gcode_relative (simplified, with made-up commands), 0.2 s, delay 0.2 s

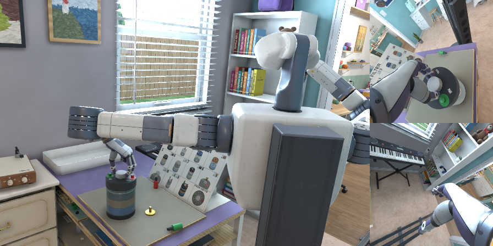R 606 -179 490, 0 0 -100, 100 0 0, 96, tips 15 -12 123, 21 106 124, 4 106 125, -13 107 122, -28 104 102. L 327 529 196, 1 0 -100, 10 100 0, 38, tips 15 -19 125, 24 -72 125, 6 -72 125, -10 -43 56, -22 -41 51. Camera -760 261 710, 97 2 -26, 4 -100 7

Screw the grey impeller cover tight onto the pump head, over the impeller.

T2 G91 G1 X-0.5 Y-0.4 Z-0.2 A-0.1 B0.0 C-21.3 S23.3
